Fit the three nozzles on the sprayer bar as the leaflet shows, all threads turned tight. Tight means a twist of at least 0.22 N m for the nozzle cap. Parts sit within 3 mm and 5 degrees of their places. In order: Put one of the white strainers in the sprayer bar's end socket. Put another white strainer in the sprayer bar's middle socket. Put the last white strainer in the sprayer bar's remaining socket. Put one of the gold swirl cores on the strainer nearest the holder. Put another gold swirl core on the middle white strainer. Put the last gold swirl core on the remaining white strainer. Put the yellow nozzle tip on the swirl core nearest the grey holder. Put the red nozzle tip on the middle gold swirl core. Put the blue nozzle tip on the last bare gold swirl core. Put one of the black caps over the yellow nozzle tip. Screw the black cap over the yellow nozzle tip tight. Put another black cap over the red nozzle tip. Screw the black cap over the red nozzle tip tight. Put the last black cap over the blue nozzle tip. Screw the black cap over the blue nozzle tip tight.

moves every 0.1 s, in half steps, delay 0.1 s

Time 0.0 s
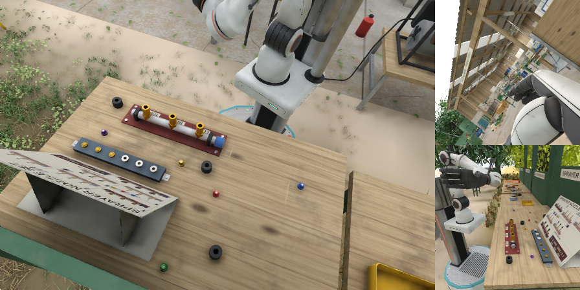C557 R465581451405491531532489594136t521485675i530648677m506649678r482650673l460647646e581558471

hold
R500504500
R500518500e500518500
R501536502e500536500
R501546502e500544500
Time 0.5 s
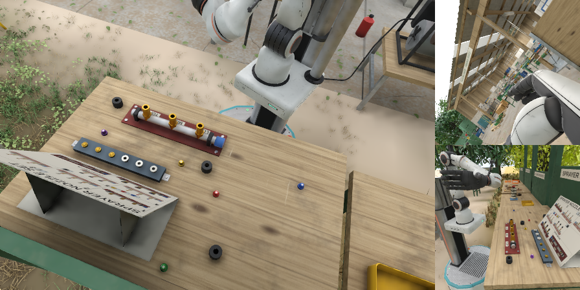C557 R465585451405491531532489594136t521485675i530648677m506649678r482650673l460647646e580559471

R501548502e497542499
R500546500e497542499
R500534500e501542502
R500520500e504534505
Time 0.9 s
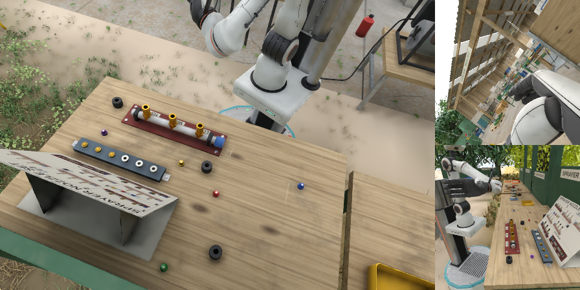C557 R465595451405490531532489594136t521485675i530648677m506649678r482650673l460647646e580568471

hold
hold
R501500502
hold
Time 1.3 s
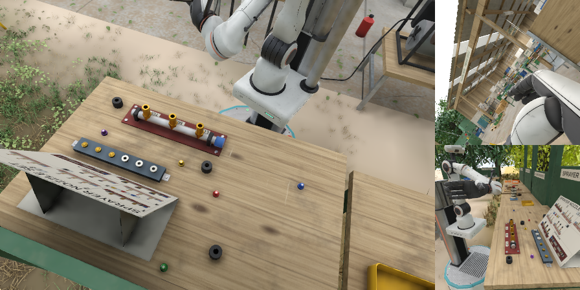C557 R465596451405491531532489594136t521485675i530648677m506649678r482650673l460647646e581573471

hold
Rm500498500
Ri497500500m500479499r500489502l500498501
Ri494500500m500443482r500447494l502472509
Ri493500499m502425449r502413457l508428497
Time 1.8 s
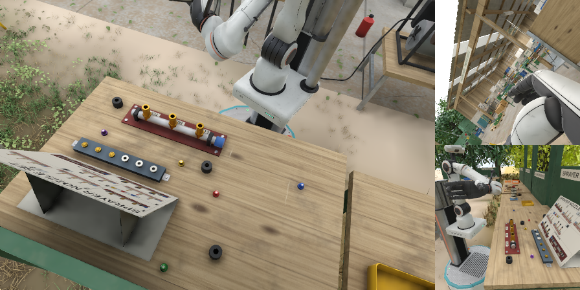C557 R465596451405491531532489594135t521485675i528648677m506633677r482640674l460644647e581573471

Rm503443434r504429429l510415458
Rm503476452r502470434l506447433
Ri499500500r501496467l502485452
Rm500499494l500501479
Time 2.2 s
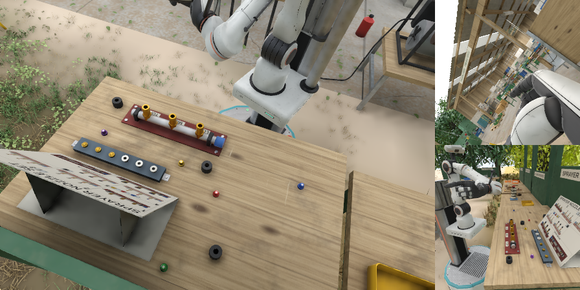C557 R465596451405491531532489594100t521484675i522648676m509563608r485557599l469553597e581573471

Rr500500497l501501494
Rl501501496
R500500500t500502501i500492502l501501498
R504506488500498494500t500507502i500486502
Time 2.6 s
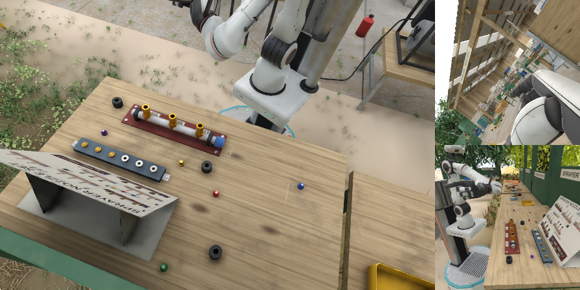C557 R465596451405491531532489594099t521484675i522648676m508562605r485557594l470555586e581573471

R512514473500494487500t500512501i500483501
R518524454499490479500t500513501i500488500
R522532440499486471500i500489500
R526542426499482465500i500487500
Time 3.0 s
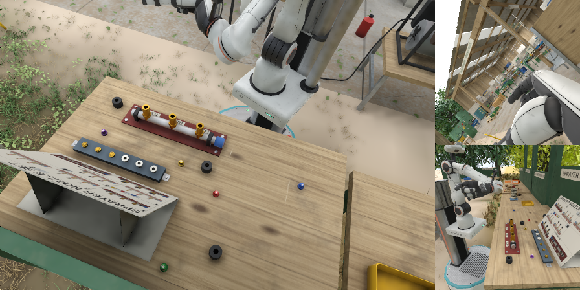C557 R468601443403502526525486596075t521499679i522628678m508562605r485557594l470556585e581573472

R530550418498478463500t500503498i500488500
R529554417498476463500t500508499i500488494
R527556417498474463500t500510499i500488485
R526560420498472463500t500512500i502488480
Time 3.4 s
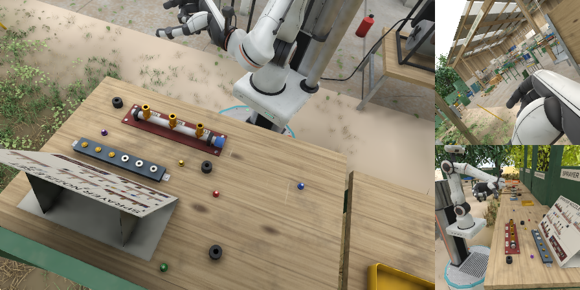C557 R474613425405528511507483598058t522506677i522610674m508562605r485557594l470556585e581573473

R526564420496470463500t500512500i502490486
R526566420497470465500t500511495i502491494
R525568422497470465500t500511488i500497499
R523568425495472466500t501512479i500497500
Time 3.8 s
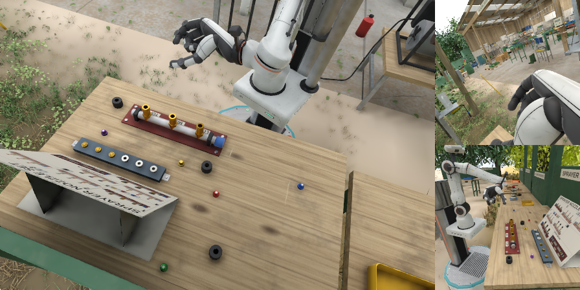C557 R481629407414551493483485597036t522522674i524596657m508562605r485557594l470556585e580573472

R522570425496470468500t501511484
R519570430496472470500t501510491
R520568434495472472500t500501503i501495498r500500499l500500499
R518558446494476477500t499495503i500499500r501500500
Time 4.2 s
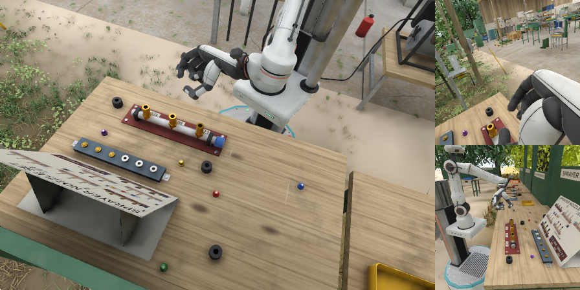C557 R486645390430568477463493592021t523536655i524595657m508562605r486557594l470556585e579573469

R512544460496482482500t501499498
R506526479496488489500t501502496r500500501
R502510493i500501500
Rt501504500
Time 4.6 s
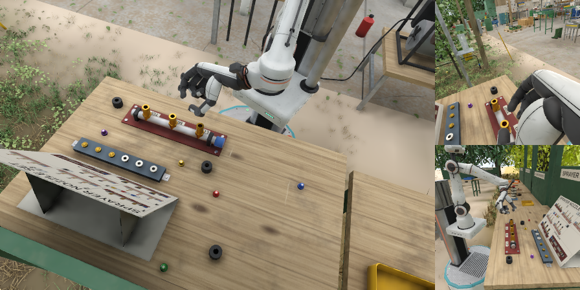C557 R489654382440574468452500588022t524535655i524594657m508562605r486557594l470556584e578573466

hold
Rt500503500
hold
R499498503
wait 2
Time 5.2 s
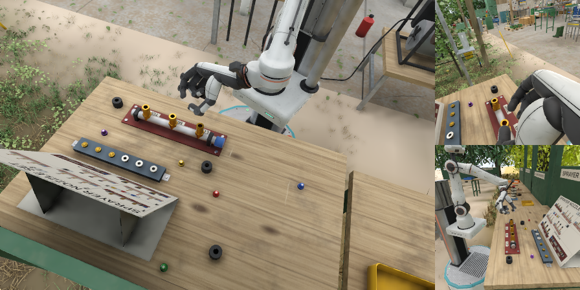C557 R489654382441574467452500588018t524539655i524595657m508562605r486557594l470556584e578573467

R496500493500498500500
R491502484500496500500
R484510472500494500500
R479522461500492500500
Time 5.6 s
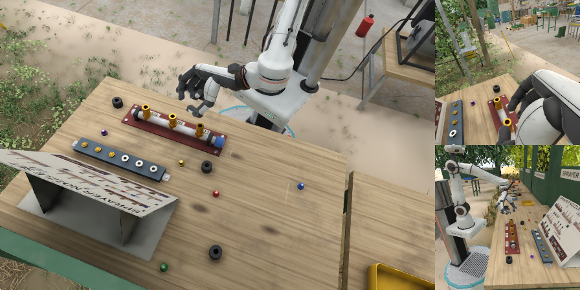C557 R488654379442574466450500587018t524539655i524595657m508562605r486557594l470556584e578573466

R472534448500488500500
R468546441500486500500
R465552434500486500500
R462558430499484498500
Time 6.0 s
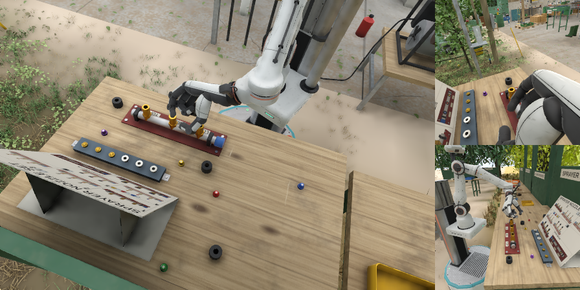C557 R482663367445574462443500582018t524539655i524595657m508562605r486557594l470556584e574574456

R462562428497484499500
R463562434498486501500
R468558441498486501500
R473550452500488500500
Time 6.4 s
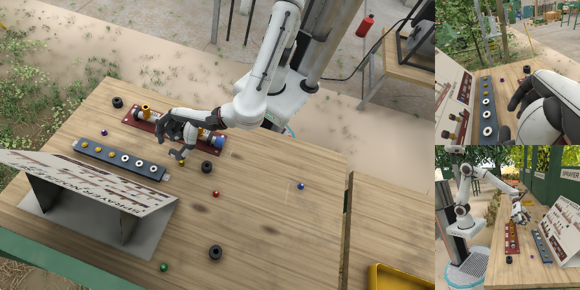C557 R474677351450575457435500576018t524539655i524595657m508562605r486557594l470556584e567578441

R482538470500492500500
R489526487498496501500
R495512497
hold
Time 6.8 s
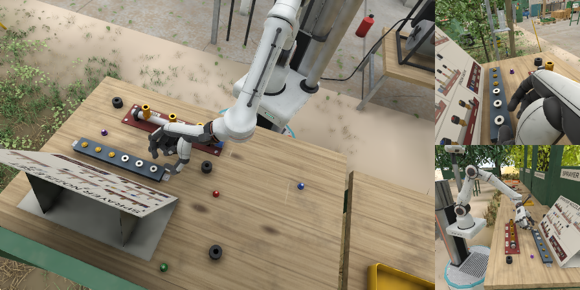C557 R471685345452575454431500573018t524539655i524595657m508562605r486557594l470556584e562582433

hold
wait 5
R494504500
R484512497
R477516495
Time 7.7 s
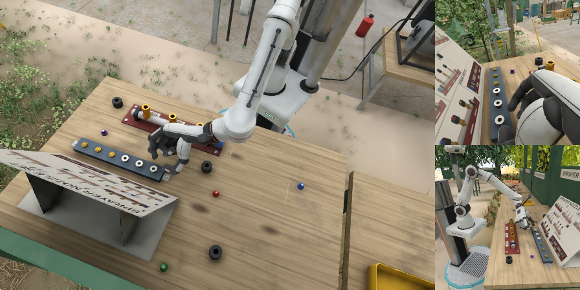C557 R470685345452575454431500573018t524539655i524595657m508562605r486557594l470556584e562583432

R475518494
R484518495
R490514495
R495508497
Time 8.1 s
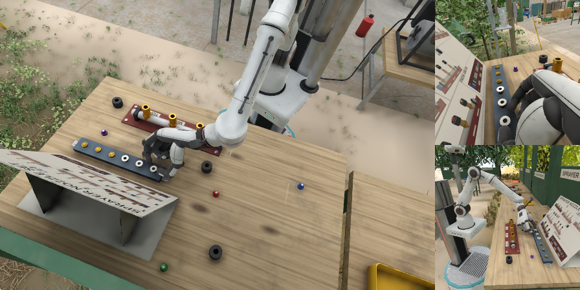C557 R466689343452575454431500573018t524539655i524595657m508562605r486557594l470556584e559585428

R497504499
R498502501
hold
hold
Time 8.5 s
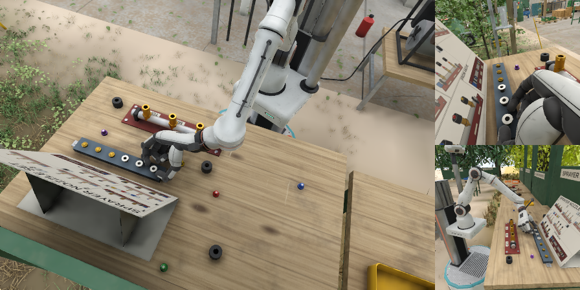C557 R465691342452575454431500573018t524539655i524595657m508562605r486557594l470556584e558586427

Rt500501500i500497500
Rt500504500i500495500
Ri500495500
Rt500503500i500495500
Rt500502500i500494500m500500501
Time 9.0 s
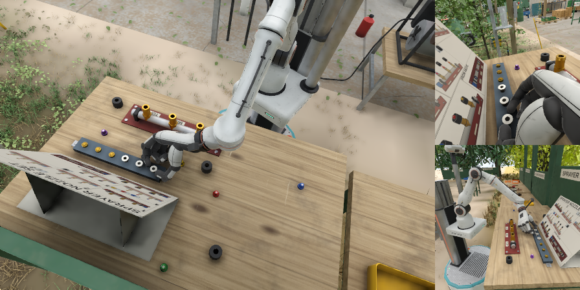C557 R464691342452575454431500573013t524542655i524591657m509562605r486557594l470556584e558586427

Rt500502500i501494500
Rt500503500i501494499
Rt500503500i501494499
Rt500499500i500498500
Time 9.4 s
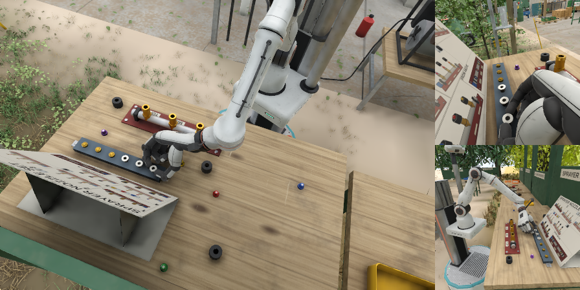C557 R464691342452575454431500573007t524544655i525585657m509561605r486557594l470556584e558586427

Rt500501499i500498499m500501499r500500499
Rt500502498i500498498m500500496r500500496l501500496
Rt501505498i501496498m500500495
Rt501504499m500500495r500500496l501501496
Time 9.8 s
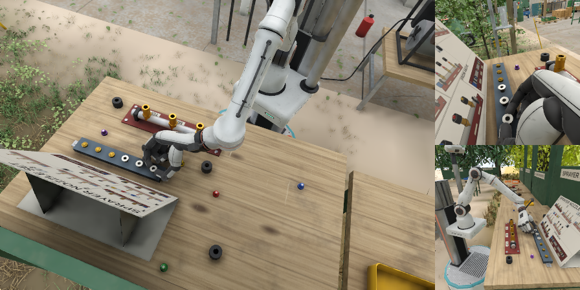C557 R464691342452575454431500573007t524545654i526583657m509562604r486557592l470556583e558586427

Rm500500495r500500496l500501496
Ri500497499m500500496r500501496
R501496502m500501496r500501497l500501497
R501490502
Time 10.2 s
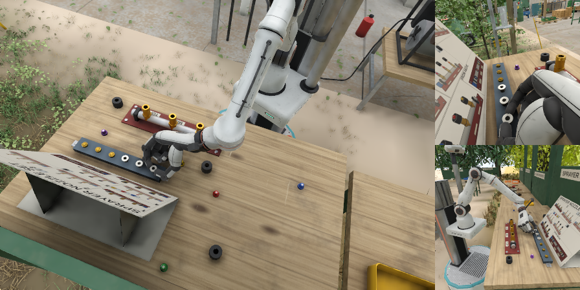C557 R464691342452575454431500573006t524545654i526583657m509562597r486557587l470557578e558586427

R501480502r499502498
R501466502
R500456506
R497448518500502500500
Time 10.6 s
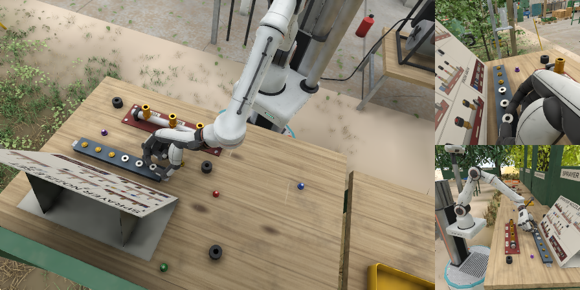C557 R465688342452575454431500573006t525545654i526583657m509563594r486559584l469558576e559585428

R492444534
R489444554
R486448572500502500500
R483454588
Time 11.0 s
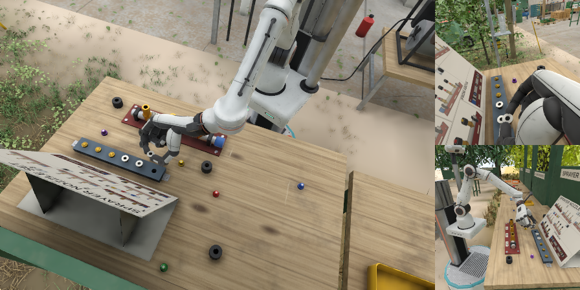C557 R463676349452575455432500573006t525545654i526583657m509563594r486559584l469558576e562580437

R482460597500502500500
R481468601
R481476601500504500500
R483482594
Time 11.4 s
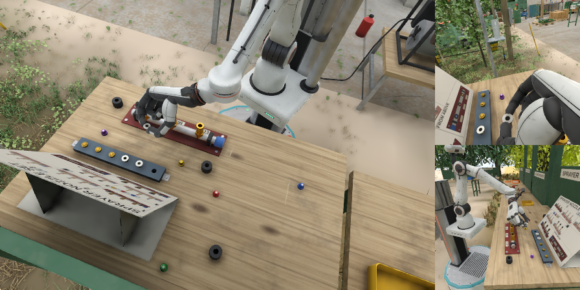C557 R459667369451575455432501574006t525545654i526583657m509563594r486559584l469558576e567575453

R483488583
R485494570
R487500561501504502500
R492508547
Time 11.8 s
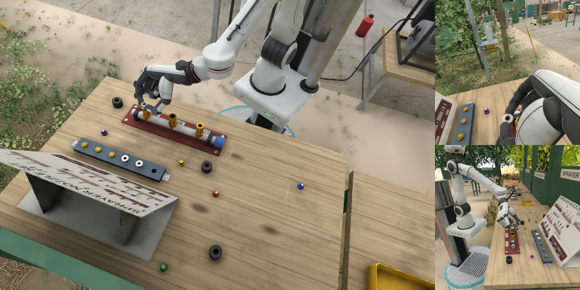C557 R455665387451575455433501574006t525545654i526583657m509563594r486559584l469558576e573573463

R496516531
R497516516
R499514504502502499500
hold
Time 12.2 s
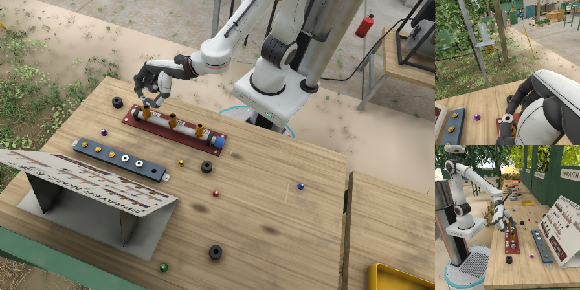C557 R453668395450574455434501575006t525545654i526583657m509563594r486559584l469558576e574573465

R500502500
hold
hold
hold
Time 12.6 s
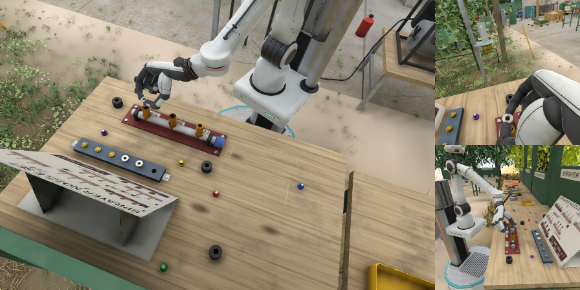C557 R453669395450575456435500576006t525545654i526583657m509563594r486559584l469558576e573573464

R501502502
R501506502
R500508500
R500504500
R501502502
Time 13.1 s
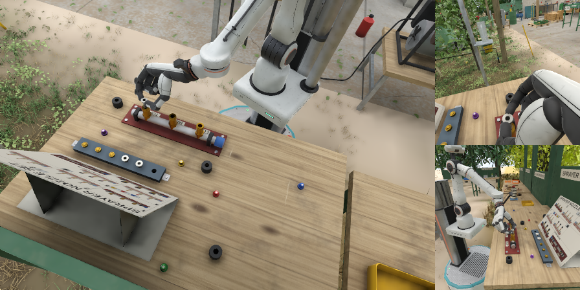C557 R453670394450575456435500576006t525545654i526583657m509563594r486559584l469558576e573573464

R501502502
R501502502
R500502500
R500504500
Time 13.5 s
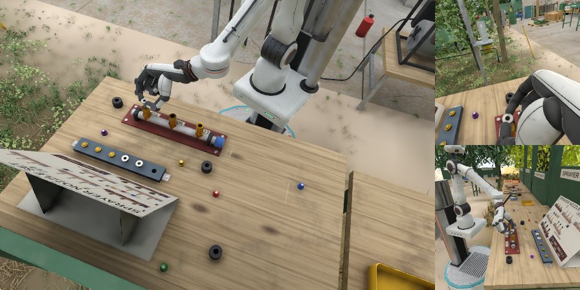C557 R453671395450575456435500576006t525545654i526583657m509563594r486559584l469558576e573573463

R501504502
R501506502
R501508502
R501510502
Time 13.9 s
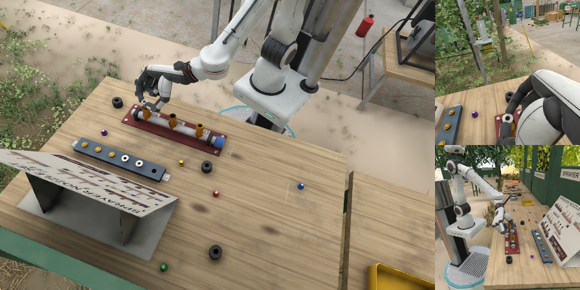C557 R453672395450575456435500576006t525545654i526583657m509563594r486559584l469558576e572573463

R501510502
R500508500
R500508500
R501506502
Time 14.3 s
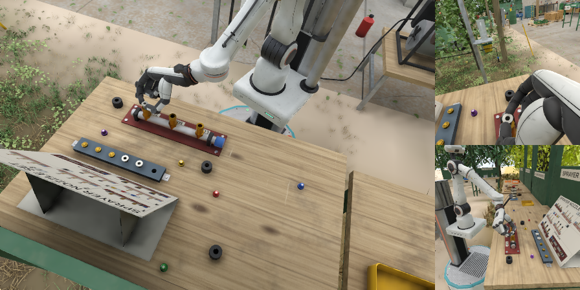C557 R453674395450575456435500576006t525545654i526583657m509563594r486559584l469558576e571573462

R501504502
R501498502
hold
hold
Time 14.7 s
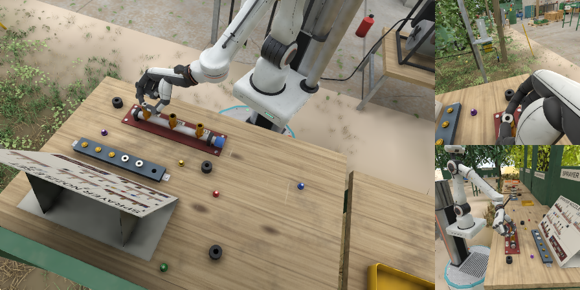C557 R453675395450575456435500576006t525545654i526583657m509563594r486559584l469558576e571573462

hold
hold
hold
Rt499502500
Rt500501500i500499500
